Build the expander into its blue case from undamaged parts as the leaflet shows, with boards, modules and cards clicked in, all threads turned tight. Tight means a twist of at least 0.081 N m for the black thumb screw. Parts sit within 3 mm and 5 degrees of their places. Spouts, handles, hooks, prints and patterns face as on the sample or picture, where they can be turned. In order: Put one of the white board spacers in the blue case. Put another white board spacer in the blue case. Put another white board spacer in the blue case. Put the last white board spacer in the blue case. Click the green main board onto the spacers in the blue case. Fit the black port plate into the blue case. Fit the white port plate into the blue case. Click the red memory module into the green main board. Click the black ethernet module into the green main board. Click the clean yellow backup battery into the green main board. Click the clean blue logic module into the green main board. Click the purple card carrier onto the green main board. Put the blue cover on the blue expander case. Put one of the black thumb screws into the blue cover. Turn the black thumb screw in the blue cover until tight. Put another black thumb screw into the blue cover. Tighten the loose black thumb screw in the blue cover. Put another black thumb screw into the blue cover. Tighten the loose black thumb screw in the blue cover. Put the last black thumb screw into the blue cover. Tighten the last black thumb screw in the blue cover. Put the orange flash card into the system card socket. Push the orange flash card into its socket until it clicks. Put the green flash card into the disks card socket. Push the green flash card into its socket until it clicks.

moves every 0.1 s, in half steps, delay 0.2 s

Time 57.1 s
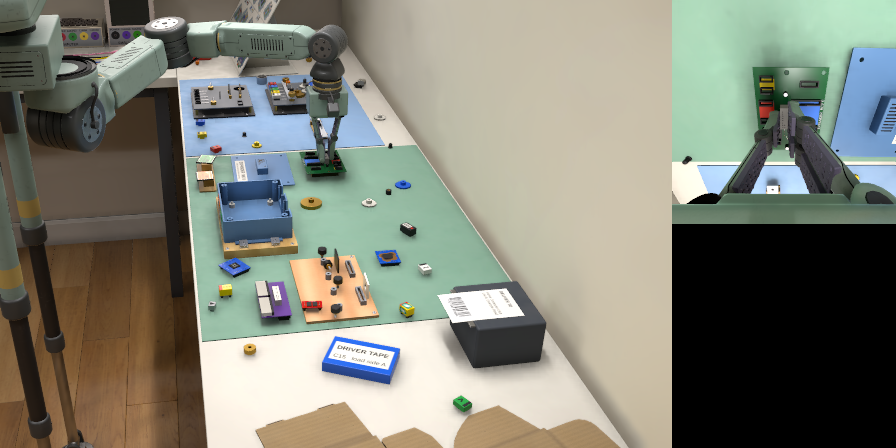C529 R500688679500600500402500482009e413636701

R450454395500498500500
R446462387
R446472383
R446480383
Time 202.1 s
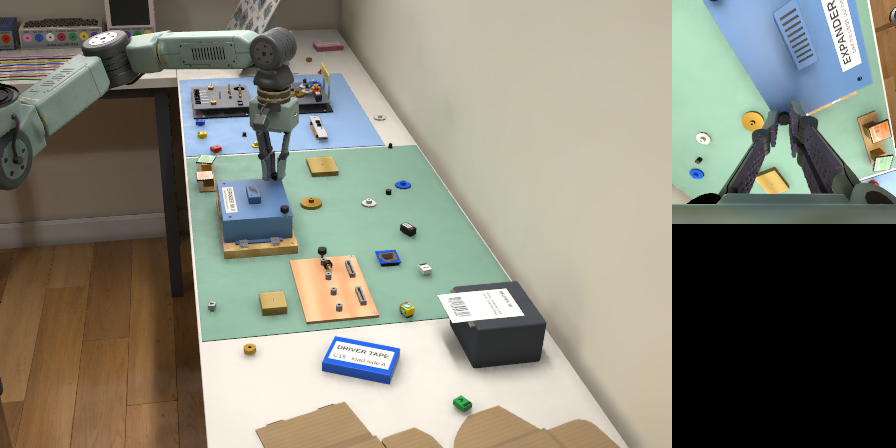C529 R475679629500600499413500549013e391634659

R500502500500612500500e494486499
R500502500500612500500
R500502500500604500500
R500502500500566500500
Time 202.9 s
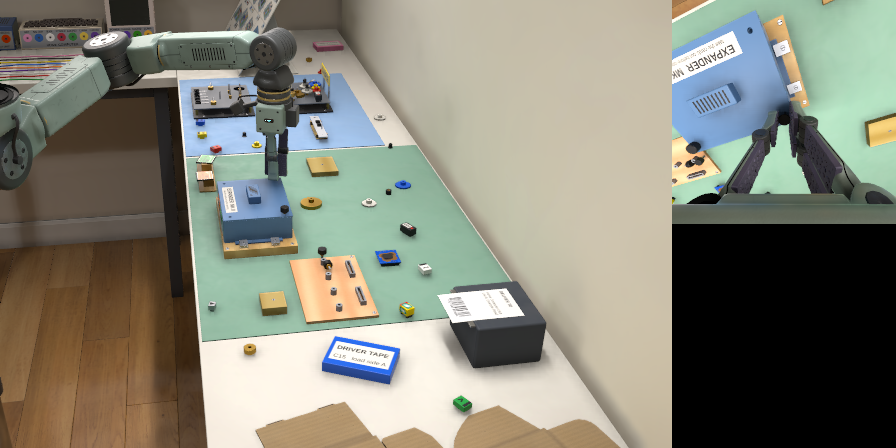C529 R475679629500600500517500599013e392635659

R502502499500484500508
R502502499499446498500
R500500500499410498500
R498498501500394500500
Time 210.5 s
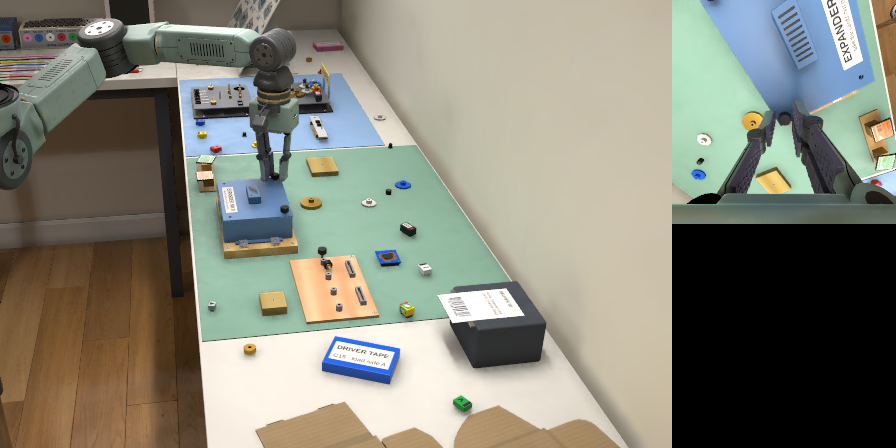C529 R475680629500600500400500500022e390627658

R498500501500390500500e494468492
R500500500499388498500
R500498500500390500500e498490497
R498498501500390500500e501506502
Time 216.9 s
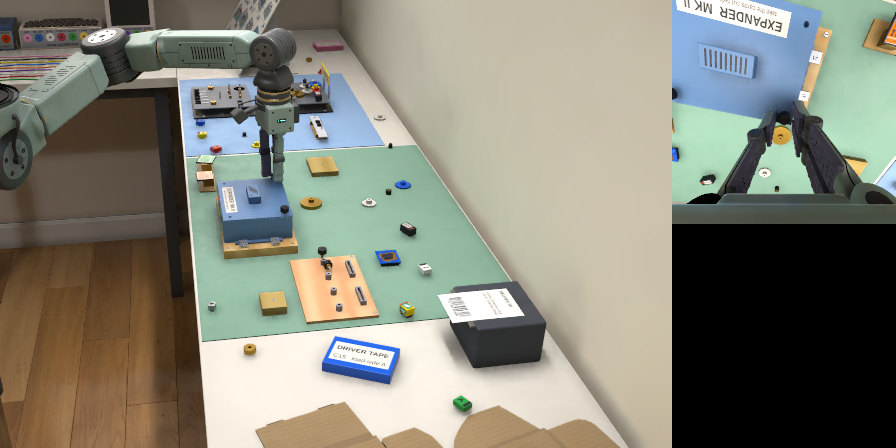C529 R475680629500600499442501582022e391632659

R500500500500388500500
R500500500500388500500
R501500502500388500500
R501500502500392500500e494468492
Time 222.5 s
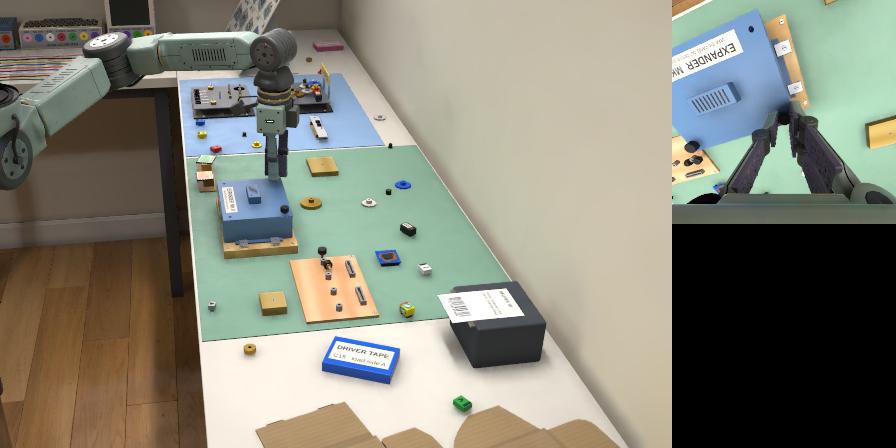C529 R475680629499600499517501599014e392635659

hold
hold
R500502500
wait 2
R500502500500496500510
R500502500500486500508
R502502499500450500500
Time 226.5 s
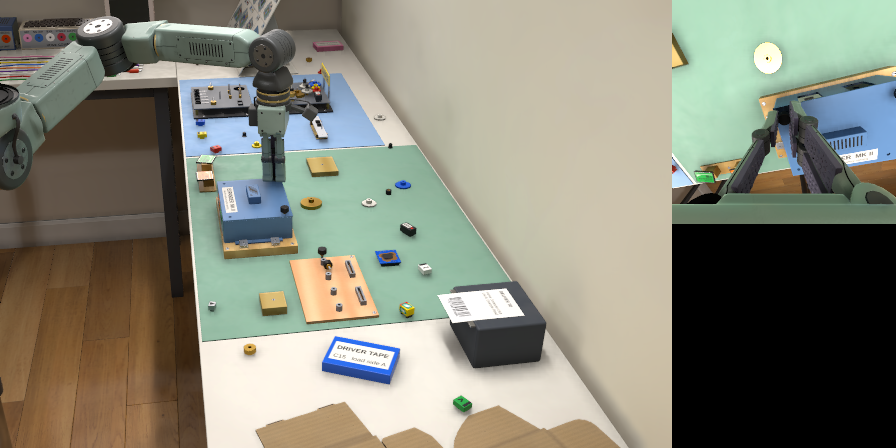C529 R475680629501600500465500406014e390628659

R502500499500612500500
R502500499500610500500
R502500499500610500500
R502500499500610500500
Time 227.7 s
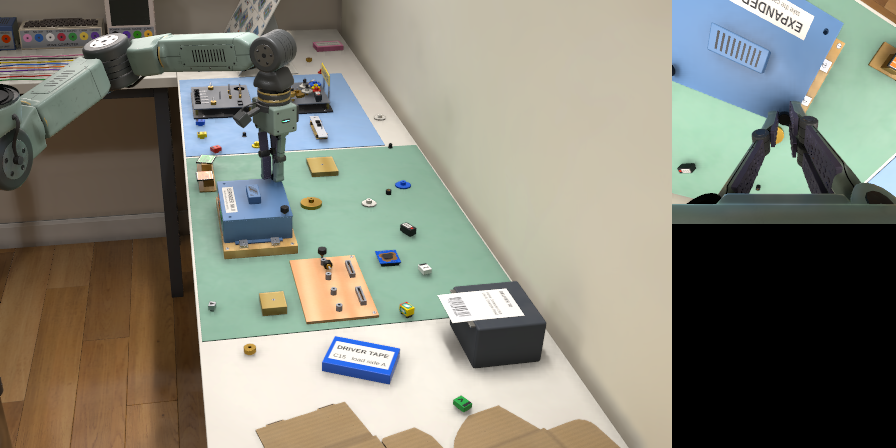C529 R475680629500600499461501592014e392636660

R500500500500526500500
hold
hold
R500500500500500500510
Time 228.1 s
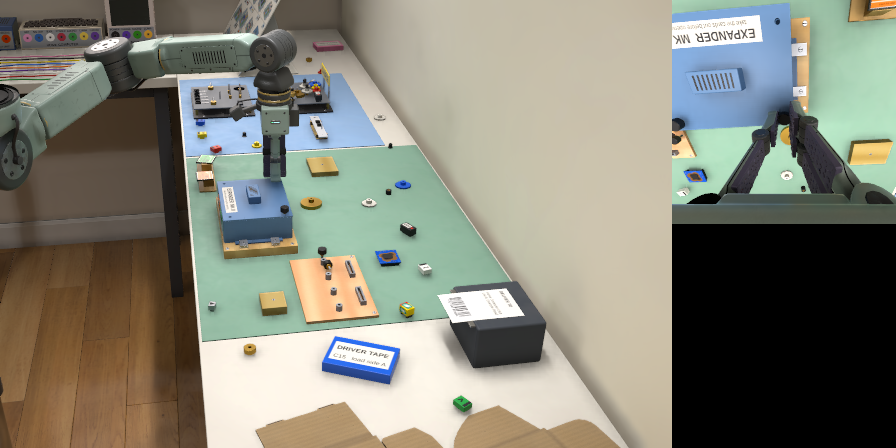C529 R475680629500600499489501599014e392637660

R500500500500500500508
hold
hold
hold
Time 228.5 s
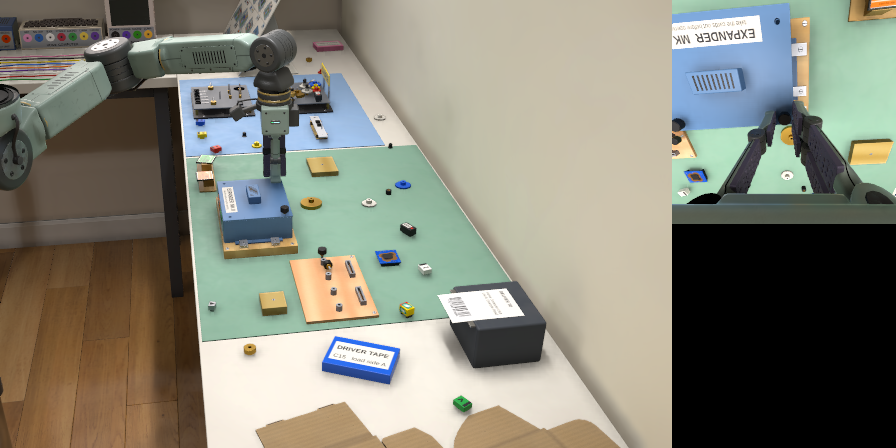C529 R475680629500600499489501599022e392637660

hold
R500484497
R504470492500496500503e504468492
R512470473500474500500e516462485
R522480456500448500500e526470481
R530490440500430500500
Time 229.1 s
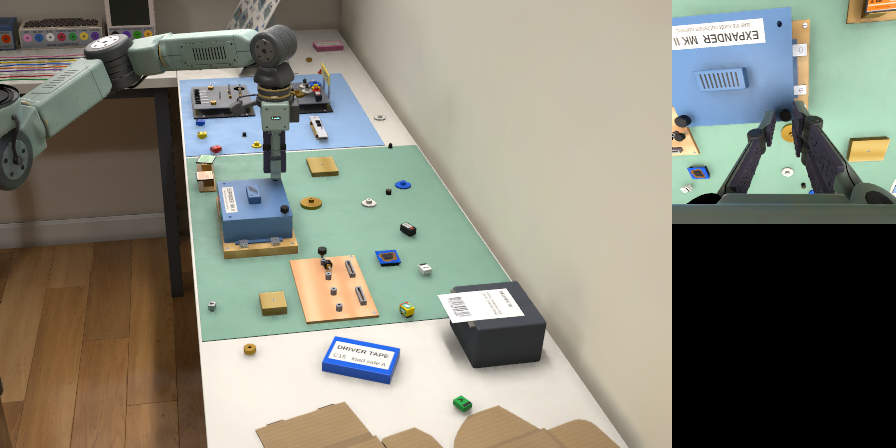C529 R476676628500600500485500599024e394632658

R534496432500420500500
R535500426500416500500
R536500425500414500500
R536500425499414498500
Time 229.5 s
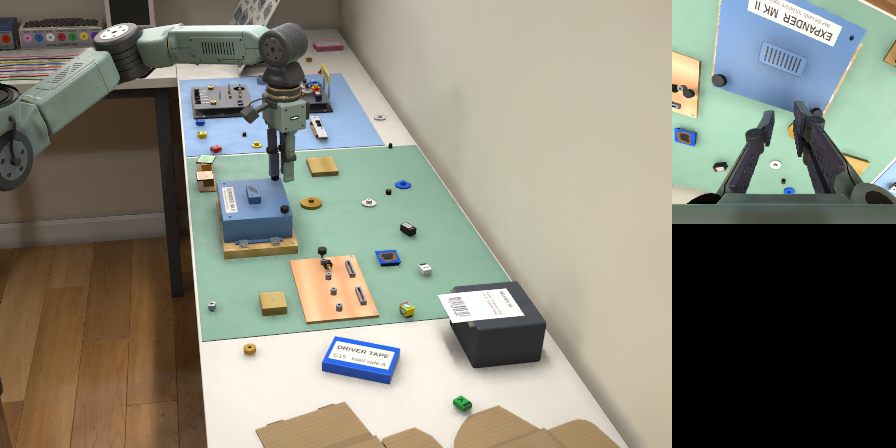C529 R482674614500600500437500578025e403627651

R536502425500412497500
R534508429502416499500
R536514428500416500500
R537526427499414498500
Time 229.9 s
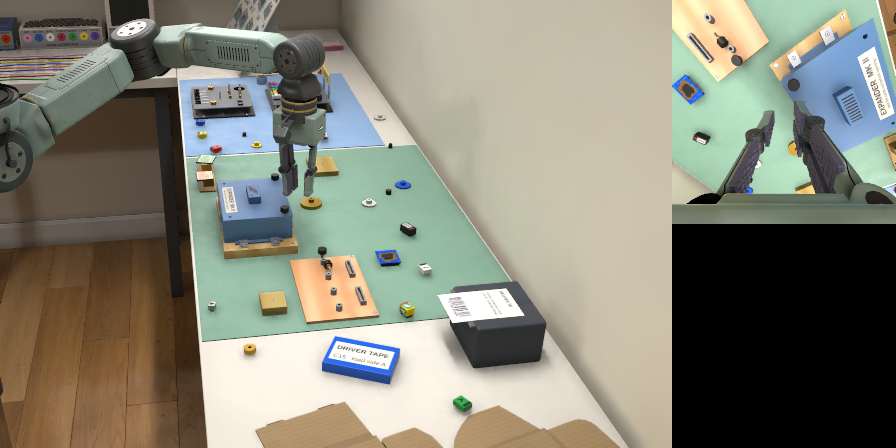C529 R491675596500600500401500516025e414623642

R534536429499418498500
R527534442499434498500
R520524460499454498500
R512514479499474498500
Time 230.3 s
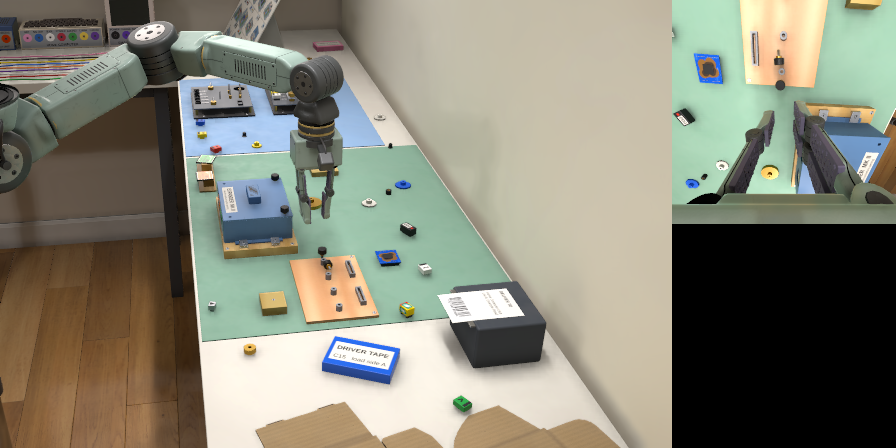C529 R498681582500600500407500464025e423623632

hold
R498500501500498500500
hold
R500500500
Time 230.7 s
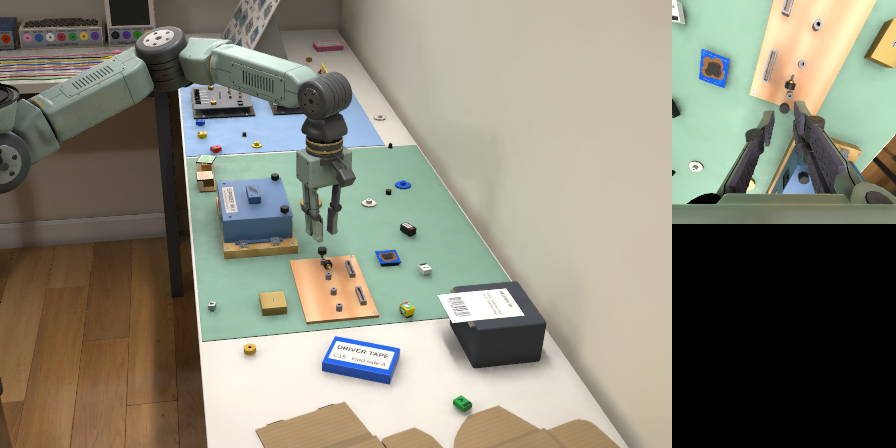C529 R500683579500600500414500449025e425624630

hold
hold
R500520500
R500538500
R500536500
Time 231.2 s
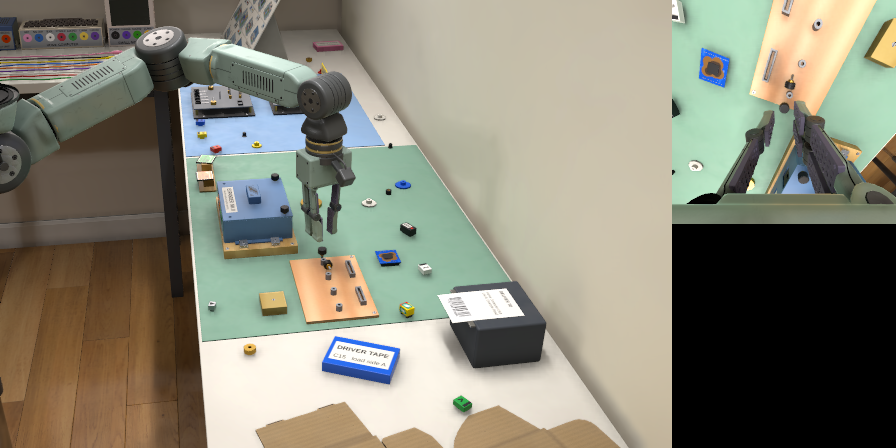C529 R500685579500600500414500449025e425625630

R500526500
R500520500
R500518500
R500512500
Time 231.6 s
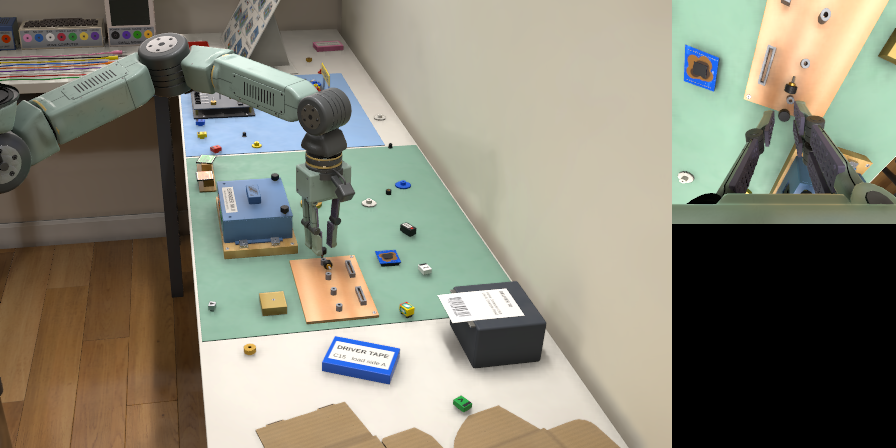C529 R500692579500600500414500449025e426628631

hold
hold
R500498500500502500487
hold
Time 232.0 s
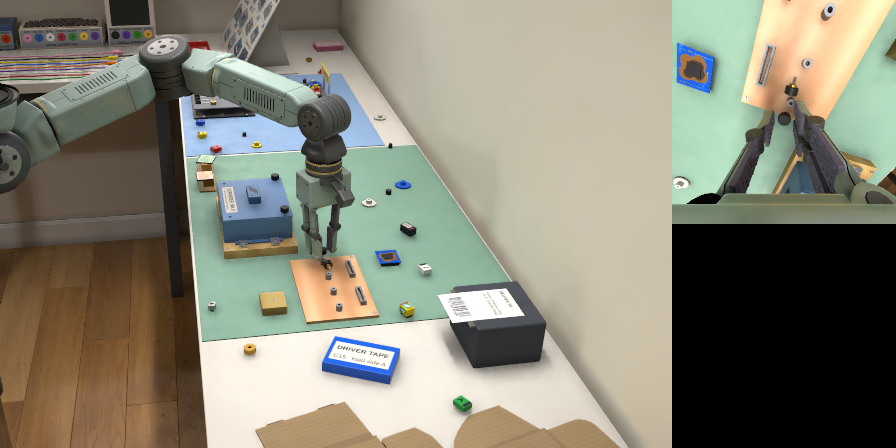C529 R500693579500600500414500449025e426628631

hold
hold
hold
hold
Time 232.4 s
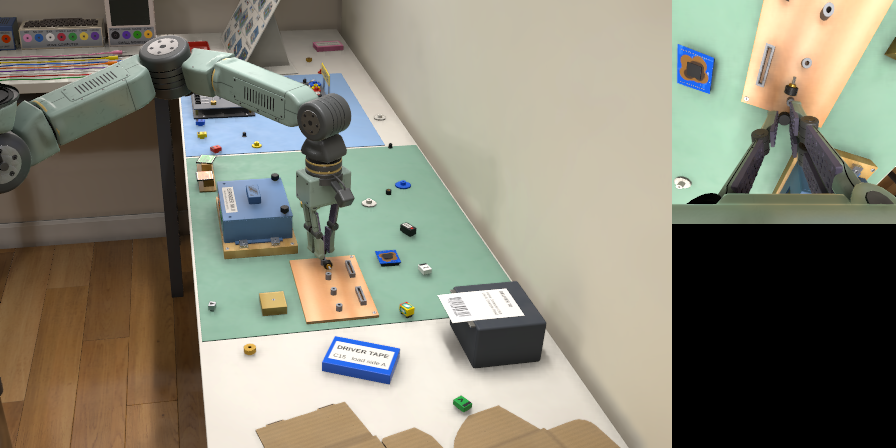C529 R500693579500600500414500449014e426628631

R500482500500500500496
R497462500500496500500
R485452504500480500500
R476456508500462500500
R469462508500438500500e476474515
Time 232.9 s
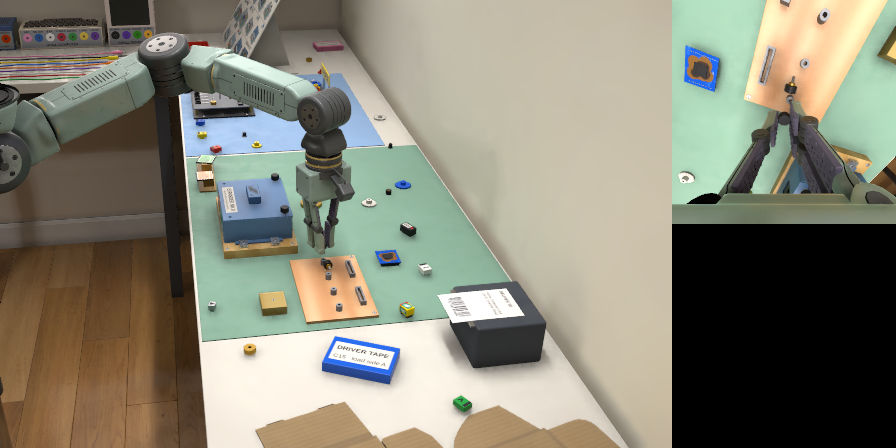C529 R498686579500600500417500444014e424625631

R464470509501420502500e477488520
R462476509500412503500e474486522
R458476511498410501500e473496528
R456478511500410500500e469494528
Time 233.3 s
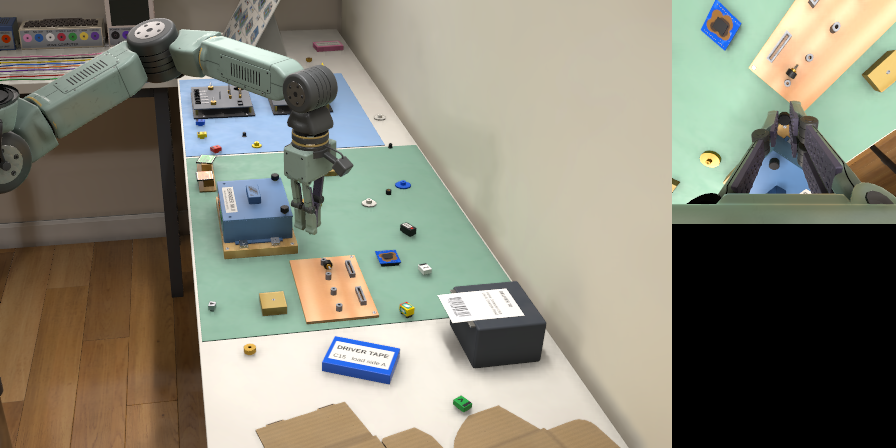C529 R492680581500600500451501413014e419620635

R454484512500410500500e470496527
R458486511500410500500e472500526
R458490511498408501500e471494522
R458494511500408503500e474502522
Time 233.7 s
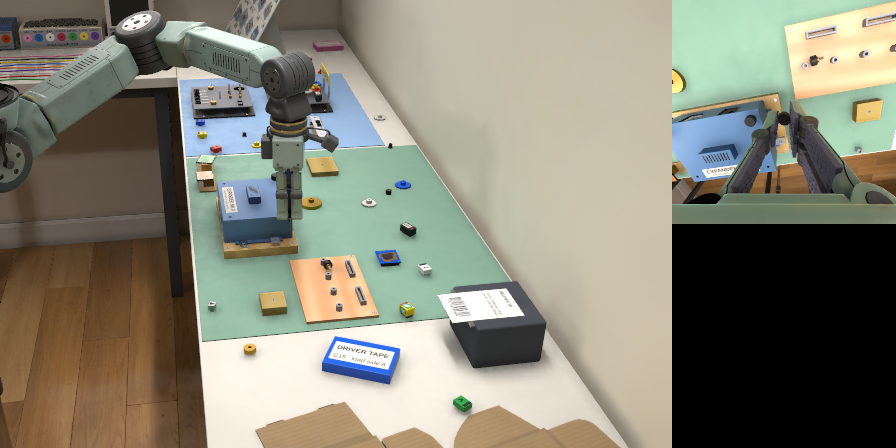C529 R482675583501600500517500401014e412619642

R458494511500410503500e471498522
R456498511500408500500e471504524
R457498510500410500500e470502523
R456498511500408500500e464490519
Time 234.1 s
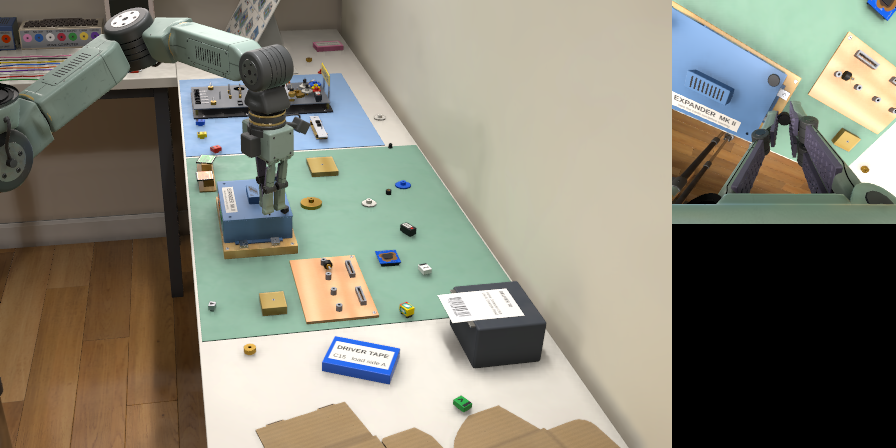C529 R472674586500600500581500441014e405619647

R457498513498408501500e467500520
R457498513498412501500e469502518
R458498511500412503500e462484513
R466498508501428502500
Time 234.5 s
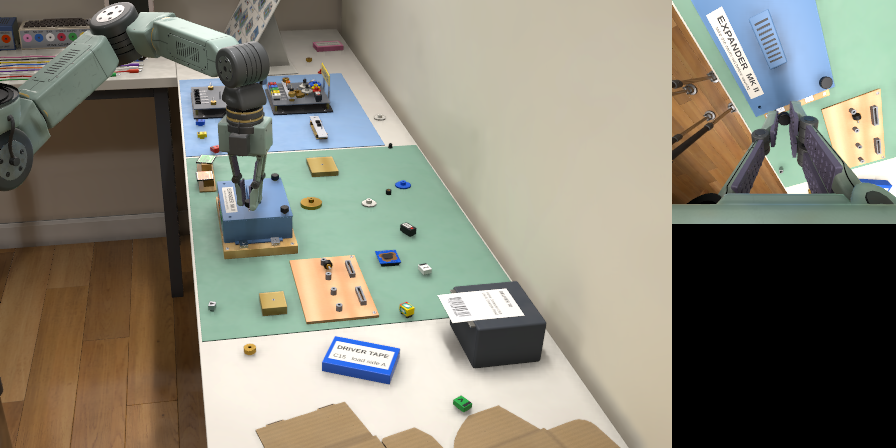C529 R462673588501600500600499506014e397619652

R475500506500448500500
R487500502498472501500
hold
hold
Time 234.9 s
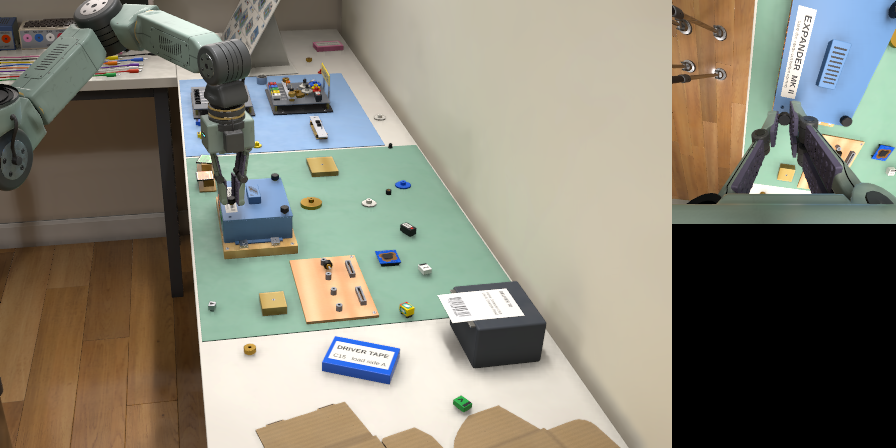C529 R456673590500600500590500544014e391614652

R500500500500500500500
hold
hold
hold
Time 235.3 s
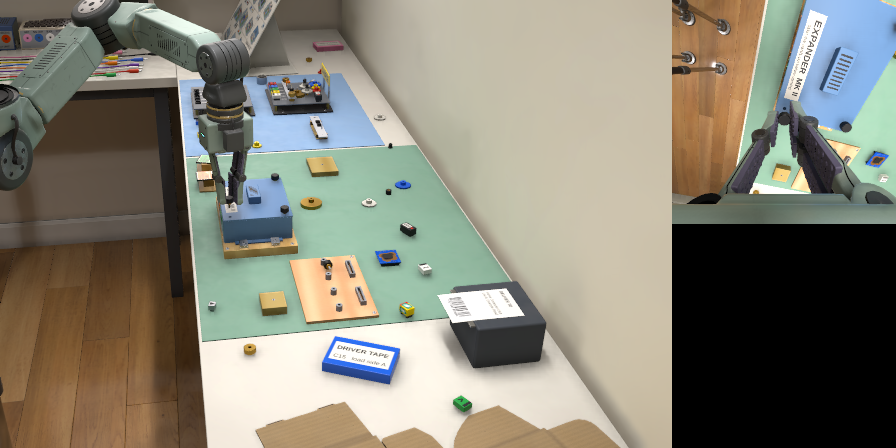C529 R456673590500600500589500545014e391614652

R500508500
R500516500
R500520500
R500518500
R500512500
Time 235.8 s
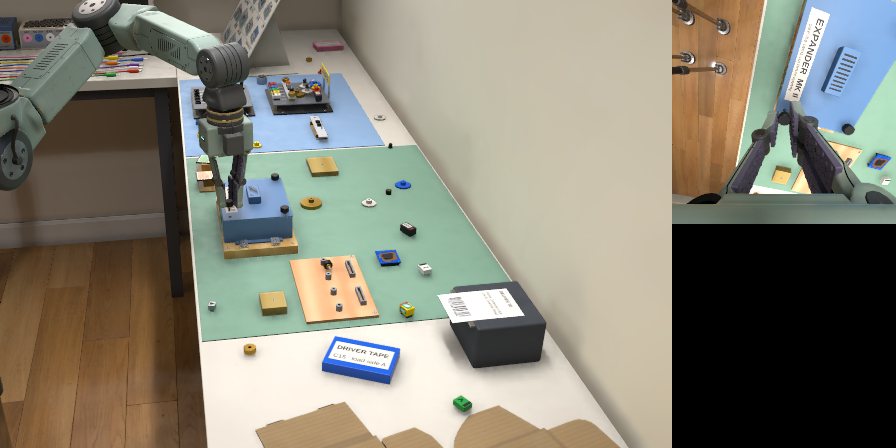C529 R456676590500600500589501545014e392615653

hold
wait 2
R500502500
R500506500
R500510500
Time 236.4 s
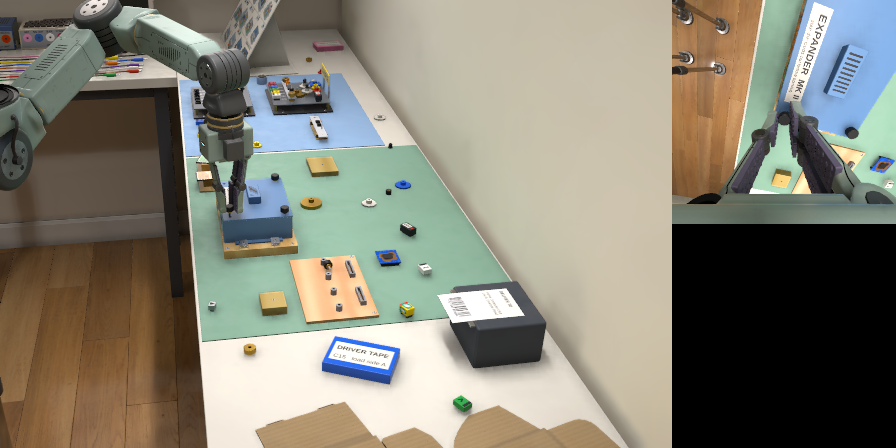C529 R456677590500600500589500545014e392615653

R500512500502500499500
R500510500
hold
hold
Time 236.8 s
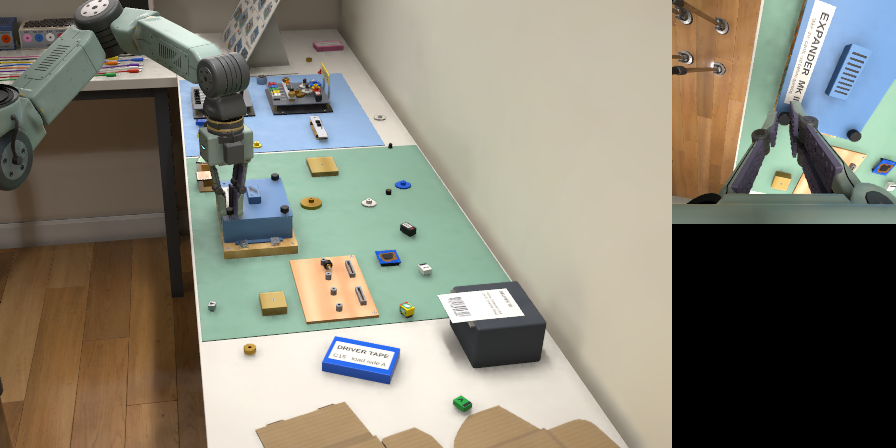C529 R456679590500600500589500545014e392616653

R500504500500546500492
R500502500500594500500e512544513
R500502500500612500500
R500502500500612500500
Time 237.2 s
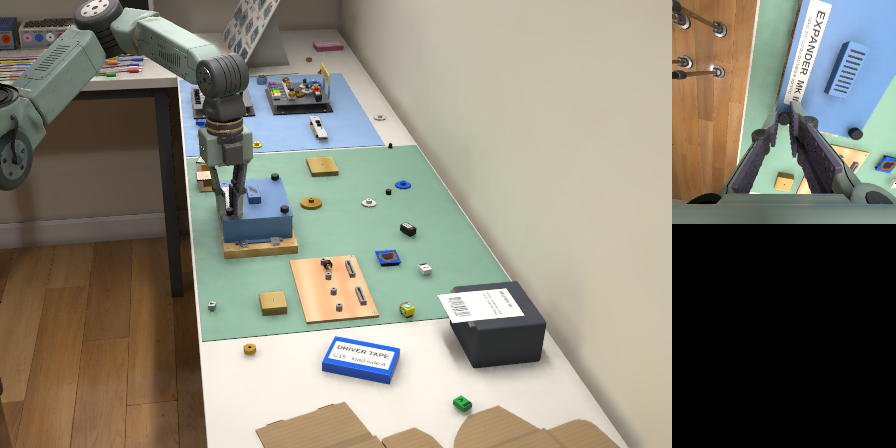C529 R456679590500600500597500524014e393620654

R500502500500612500500
R500502500500612500500
R500502500500612500500e514544505
R502502499500614500500
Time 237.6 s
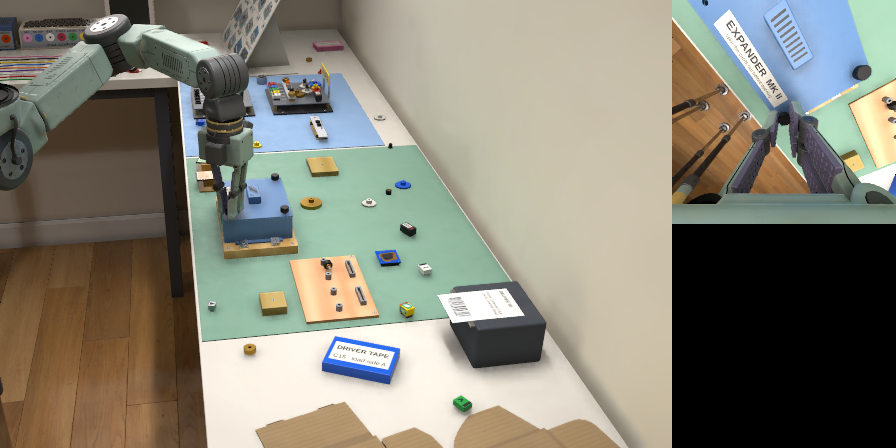C529 R456679590500600500583500444014e396628656

R500502500498612501500e503508500
R500502500500610500500
R500502500500610500500
R500502500501610502500e502500499
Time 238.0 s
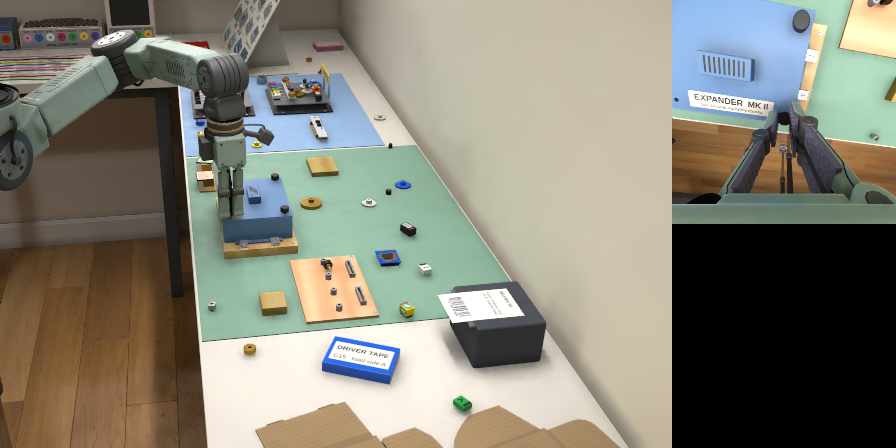C529 R457679590501600500502500400014e397632656

R502502499501612502500e502490496
R502502499501612502500e503504500
R500502500500612500500e499494498
R500502500500612500500
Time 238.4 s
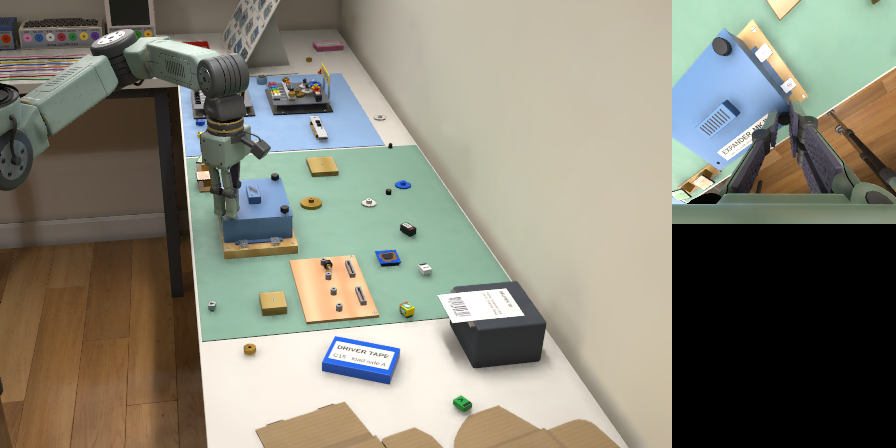C529 R457679590500600500435500424014e397633656

R500502500500612500500e502500499
R500502500500612500500e500498500
R500502500500612500500
R500502500500610500500e500496497
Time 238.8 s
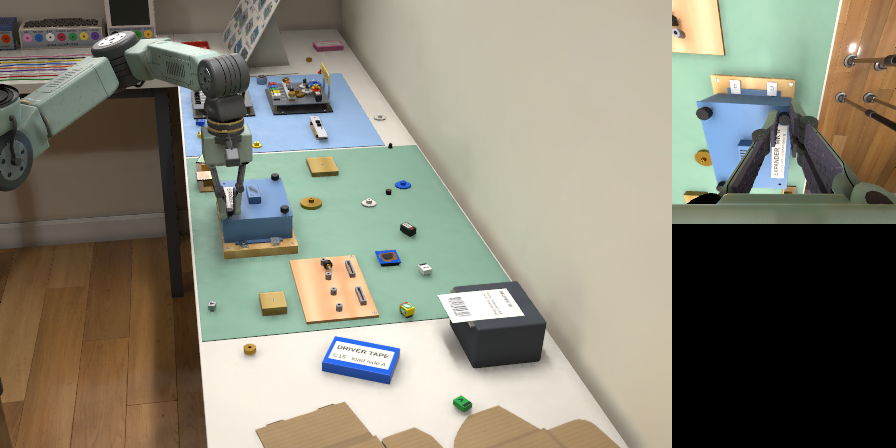C529 R457679590500600500400500497014e397633656

R500502500500612500500e499492498
R500502500500610500500e501506502
R500502500500610500500e498498501
R500502500502612499500
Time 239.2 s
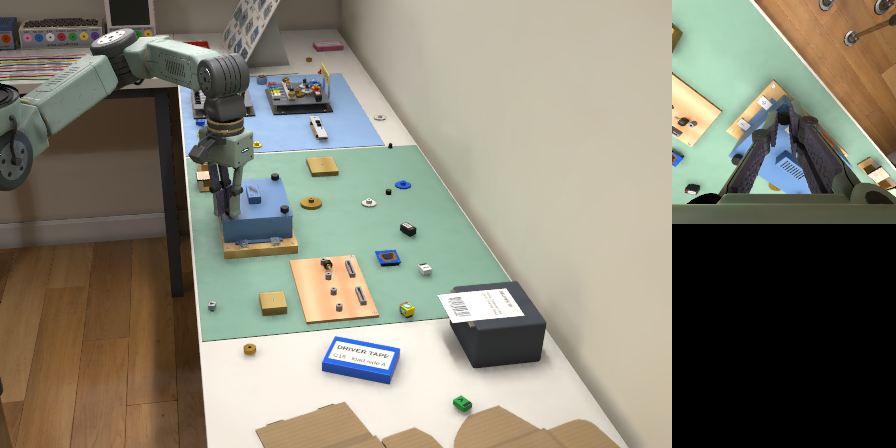C529 R456679589500600500431500572014e397633656

R500502500502612499500e498500501
R500502500500612500500e499494498
R500502500500610500500
R500502500500602500500
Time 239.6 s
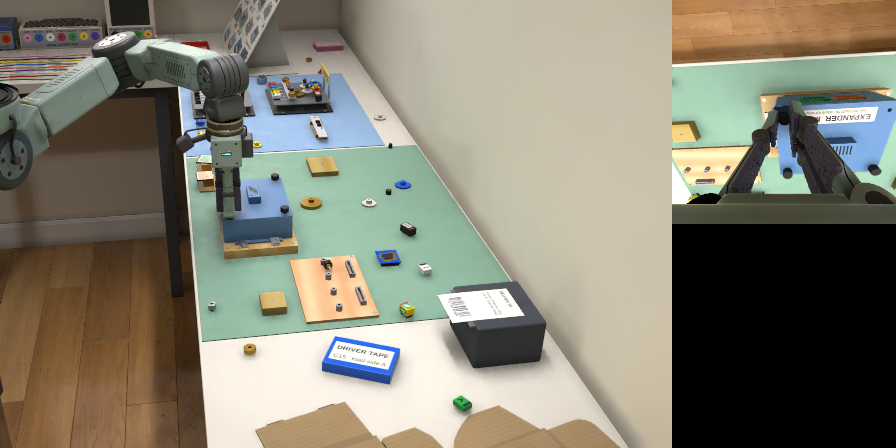C529 R456679590500600500508500600014e397633656

R500502500500566500500
hold
hold
hold
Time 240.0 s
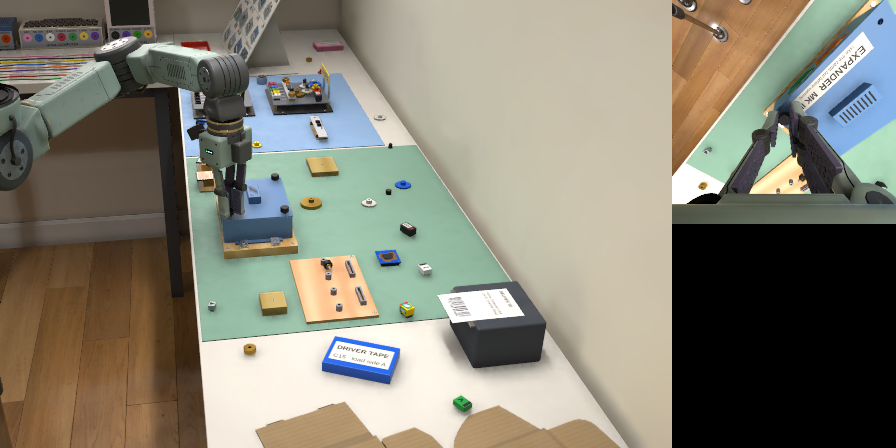C529 R456679590500600500563500578014e398636657

R500502500500496500510
R500502500500484500508
R500502500500446500500
R502498499500410500500
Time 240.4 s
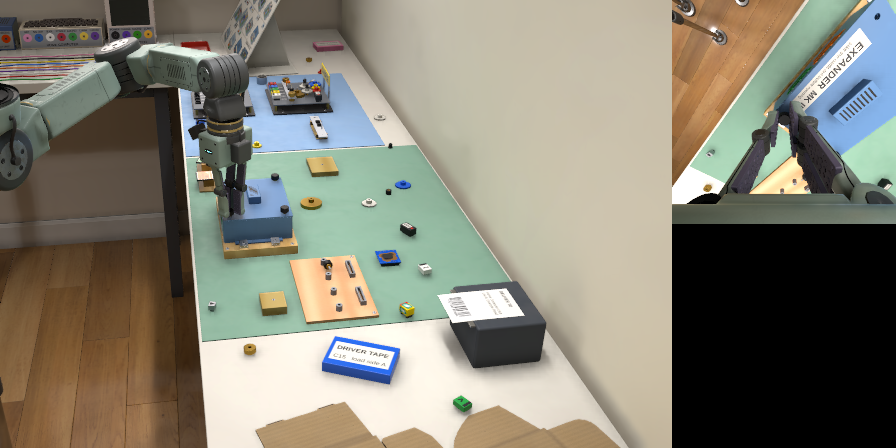C529 R456680590500600500561500579017e398636657

R500498497500392500500e489458496
R500500500500390500500
R500500500500390500500
R501500502500390500500
